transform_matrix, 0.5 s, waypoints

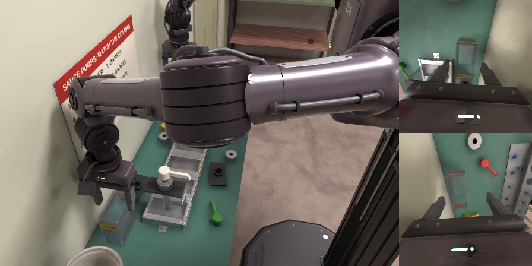R 562 -327 872, 0 0 -100, -100 3 0, 92. L 570 243 850, 0 0 -100, 100 0 0, 69. Base. Camera 285 657 1434, 16 -76 -63, -98 -21 0
right matrix: -0.034 -0.999 -0.002 0.562 -0.999 0.034 0.004 -0.327 -0.003 0.003 -1.000 0.872; gripper: 0.092
left matrix: 0.001 1.000 0.003 0.570 1.000 -0.001 0.005 0.243 0.005 0.003 -1.000 0.850; gripper: 0.069
base: 0.000 0.000 0.000

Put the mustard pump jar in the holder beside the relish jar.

left matrix: 0.002 1.000 0.005 0.571 1.000 -0.002 0.005 0.243 0.005 0.005 -1.000 0.825
base: 0.000 0.000 0.001
